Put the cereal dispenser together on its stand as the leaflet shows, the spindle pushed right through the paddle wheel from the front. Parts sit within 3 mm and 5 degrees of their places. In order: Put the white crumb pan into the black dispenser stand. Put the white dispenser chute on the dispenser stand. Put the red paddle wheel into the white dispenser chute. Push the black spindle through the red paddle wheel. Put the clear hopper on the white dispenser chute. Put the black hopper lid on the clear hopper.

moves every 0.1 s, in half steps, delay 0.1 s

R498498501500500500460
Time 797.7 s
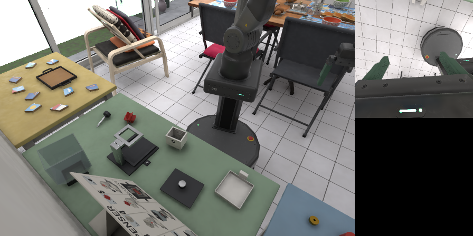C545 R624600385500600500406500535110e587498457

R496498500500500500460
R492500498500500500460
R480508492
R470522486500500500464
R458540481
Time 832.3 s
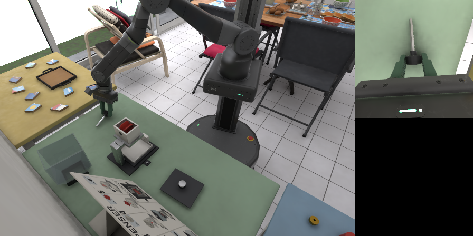C545 R408676436489597477409500542033e476550452

R537446496
R563440491497502499500
R587442485495506498500
R603446477491510500500
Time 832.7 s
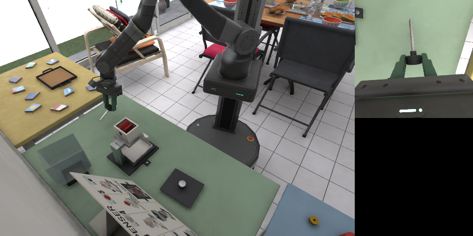C545 R418665434489596476410500544033e483539453

R609450472489512501500
R612454468489514501500
R610458464489514501500
R608460456489514501500
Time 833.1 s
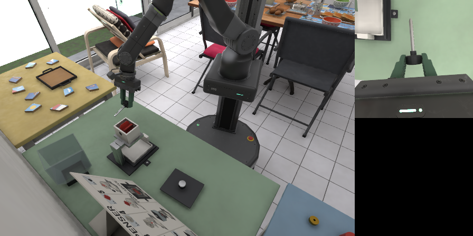C545 R441655428485594470415502552033e499523452

R604462449489514501500
R595464445489512501500
R585468442489510501500
R565474443494508501500
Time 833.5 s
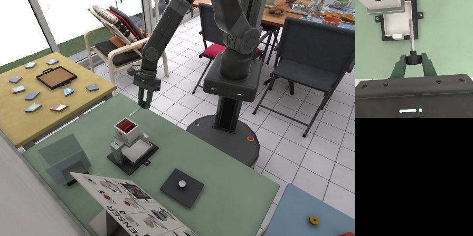C545 R462647417480592465420505560033e515512449

R544480447
R521490459
R504498473498500501500
R497500486
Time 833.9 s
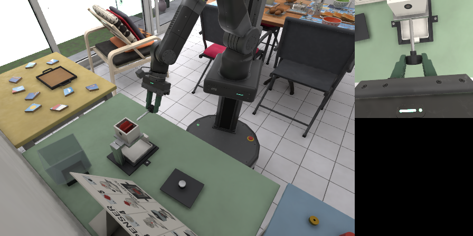C545 R469644407479591464422506562033e524509445

R500498496
hold
hold
R497500495499500498500
R492500489496500497500
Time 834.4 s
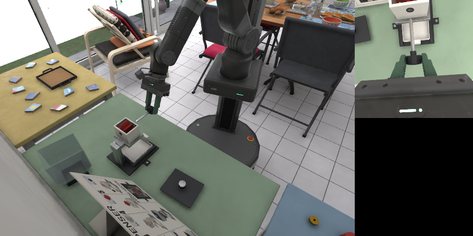C545 R469644406478591463422506562033e524509444

R488500486
R488498486
R490498485
R492498484
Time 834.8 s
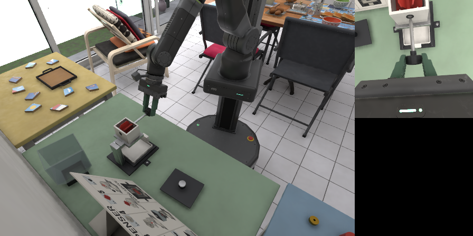C545 R466645403480590462422508562033e522511443

R490498485
R491498487
R488498486499500498500
R486498482498500496500
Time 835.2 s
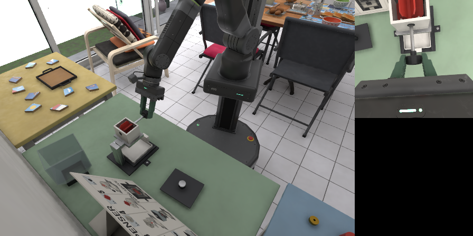C545 R464645400480590462422508562033e521512442

R484498479496500497500
R484498479496500497500
R486498478495500496500
R487498480495500496500
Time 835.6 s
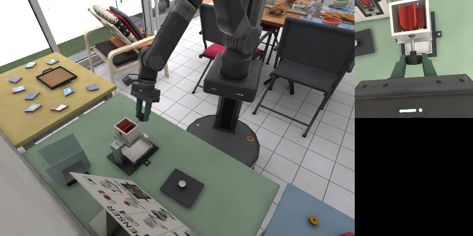C545 R460645395482590460422511562033e519514440

R489498483498500496500
R491498487499500498500
R492500489499500498500
R493500490
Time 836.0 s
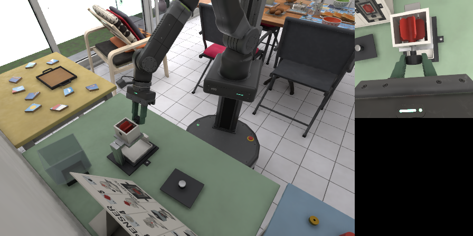C545 R457644391484590459422515561033e517516439

R497500495499500498500
hold
hold
R503500501500500500515
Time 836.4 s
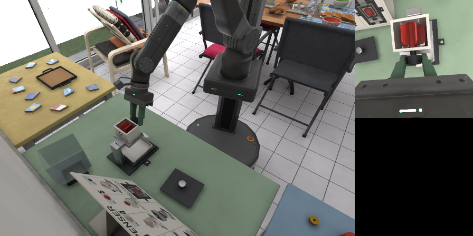C545 R456645390485589458423516561033e516517438

hold
hold
hold
hold
hold
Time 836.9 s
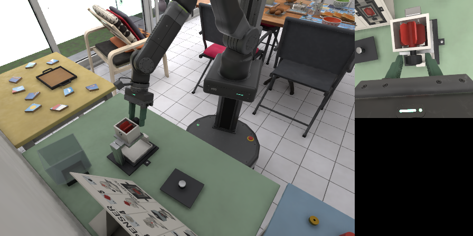C545 R456645390485589458423516561048e515517438

hold
hold
R503486505500500500540
R507474512500500500540
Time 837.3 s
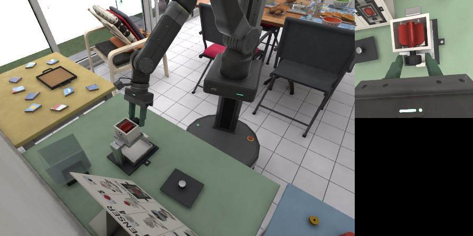C545 R456645390485590458423516561058e515517438

R509458520500500500540
R509448525500500500522
R502444521
R494448514
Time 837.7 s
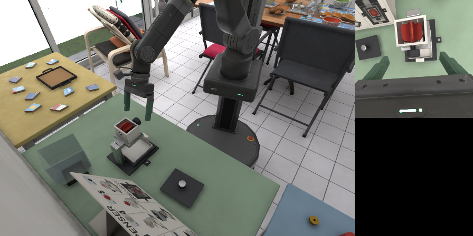C545 R457636394485589458423516561110e520512443

R473454496
R451462481
R430472462
R415480450503502501500
